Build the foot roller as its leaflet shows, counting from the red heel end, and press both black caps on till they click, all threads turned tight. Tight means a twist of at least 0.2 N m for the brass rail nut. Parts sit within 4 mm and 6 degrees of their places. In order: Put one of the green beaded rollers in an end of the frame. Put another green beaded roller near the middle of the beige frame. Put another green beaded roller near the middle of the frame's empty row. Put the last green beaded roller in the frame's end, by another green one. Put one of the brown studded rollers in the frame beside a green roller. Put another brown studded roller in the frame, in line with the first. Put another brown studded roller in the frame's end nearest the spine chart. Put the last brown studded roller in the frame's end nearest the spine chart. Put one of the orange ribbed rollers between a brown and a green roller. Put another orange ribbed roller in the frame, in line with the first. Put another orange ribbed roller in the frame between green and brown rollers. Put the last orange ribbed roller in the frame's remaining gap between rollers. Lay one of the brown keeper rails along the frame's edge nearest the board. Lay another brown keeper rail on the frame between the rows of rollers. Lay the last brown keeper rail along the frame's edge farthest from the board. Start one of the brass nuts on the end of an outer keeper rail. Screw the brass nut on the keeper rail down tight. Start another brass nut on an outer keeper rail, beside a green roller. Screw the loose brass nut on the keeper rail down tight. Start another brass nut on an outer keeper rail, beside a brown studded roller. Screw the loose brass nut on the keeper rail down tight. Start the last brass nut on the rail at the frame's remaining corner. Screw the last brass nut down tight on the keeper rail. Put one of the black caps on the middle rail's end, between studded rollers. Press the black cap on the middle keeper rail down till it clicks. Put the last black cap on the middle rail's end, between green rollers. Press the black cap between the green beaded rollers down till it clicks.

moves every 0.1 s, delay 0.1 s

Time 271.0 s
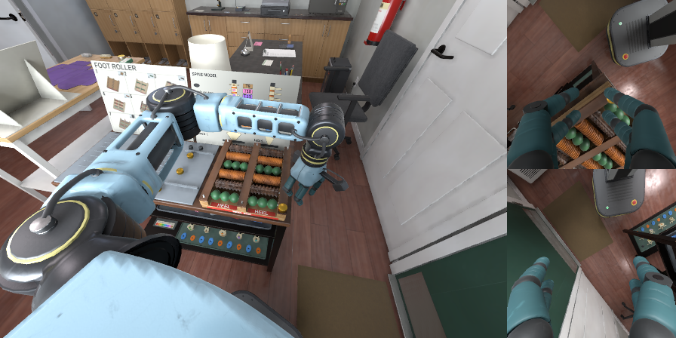C548 R603576246500600500426500567112t519434631i519566631m481566631r481434631e622549177 L537610322499600500423499436033t519525631i519475631m481476631r481524631e465556336 E533549

B535446512
B535446512
B534447512
B532450511
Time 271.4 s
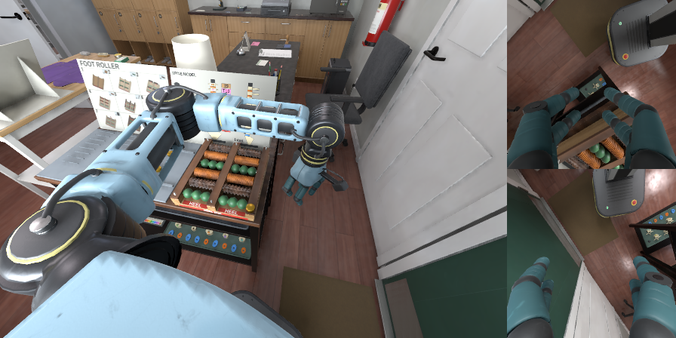C548 R603576246500600500426500567112t519434631i519566631m481566631r481434631e622549177 L537610322499600500423499436033t519525631i519475631m481476631r481524631e464556336 E533549

B528455510
B524462508
B520469507
B515478505
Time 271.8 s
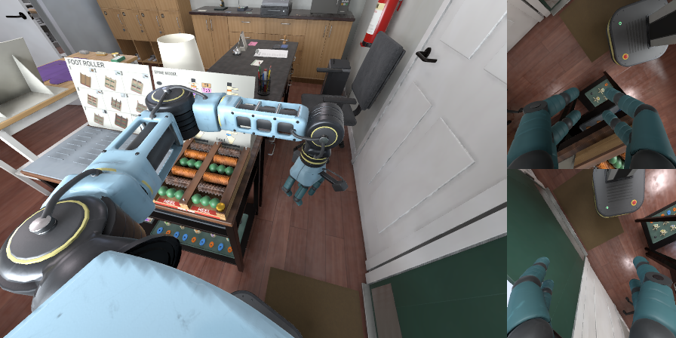C548 R602576246500600500426500567112t519434631i519566631m481566631r481434631e619549177 L536610322499600500423499436033t519525631i519475631m481476631r481524631e462556336 E533549

B508488503
hold
hold
hold
